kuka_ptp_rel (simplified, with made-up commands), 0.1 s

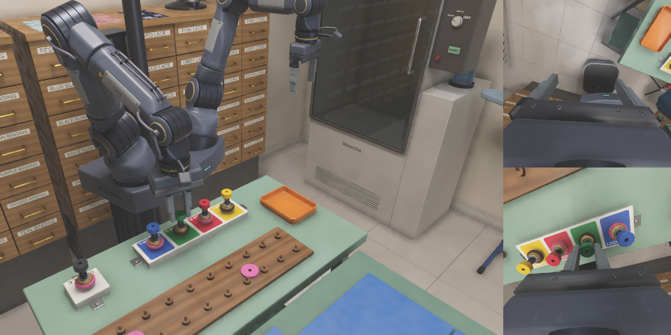R joints 1 12 -9 107 -21 59 -151, 401 -314 76, 0 0 -100, -48 -88 0, 27. L joints -24 14 -11 78 -17 92 13, 442 213 259, 0 0 -100, 0 -100 0, 110. Torso joints 460. Base. Camera 928 -832 624, -46 73 -50, 84 54 1

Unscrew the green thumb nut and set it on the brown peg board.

R: PTP_REL {A1 0.30, A2 -0.01, A3 0.33, A4 0.00, A5 -0.08, A6 0.03, A7 -2.53}
R: GRIP(0.0)
